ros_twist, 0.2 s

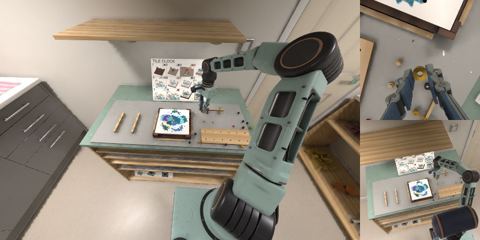R 564 27 950, 1 -1 -100, 81 59 0, 24. Base. Camera -3 140 1491, 65 4 -76, 6 -100 0

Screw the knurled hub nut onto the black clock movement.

twist: {linear: {x: -0.110, y: 0.270, z: 0.040}, angular: {x: -0.03, y: 0.00, z: 1.16}}
gripper: {position: 0.015}
cmd_vel: {linear: {x: 0.000, y: 0.000}, angular: {z: 0.00}}
